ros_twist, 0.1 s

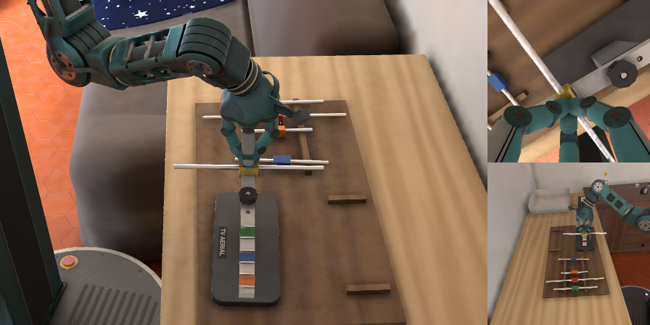R 456 -83 141, 3 -3 -100, -78 -62 -1, 0, tips 0 -7 153, 6 4 153, -6 4 153. Camera 596 -924 916, -13 72 -68, 98 20 2

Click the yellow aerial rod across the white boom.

twist: {linear: {x: 0.002, y: 0.000, z: 0.071}, angular: {x: 0.00, y: 0.00, z: 0.00}}
gripper: {position: 0.000}
thumb: {thumb_x: 0.000, thumb_y: 0.000, thumb_z: 0.000}
index: {index_x: 0.000, index_y: 0.000, index_z: 0.000}
middle: {middle_x: 0.000, middle_y: 0.000, middle_z: 0.000}
